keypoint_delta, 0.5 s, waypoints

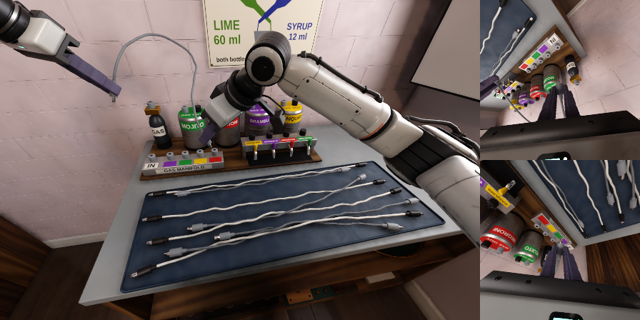R -89 259 401, -51 78 36, -53 3 -84, 16. L -326 148 456, 23 77 59, -92 -3 40, 16. Base. Camera 470, 0 65 76, 100 0 0

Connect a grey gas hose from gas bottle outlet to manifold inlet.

R388549492464451525477449554 L465529526511454540484452558 B500500500
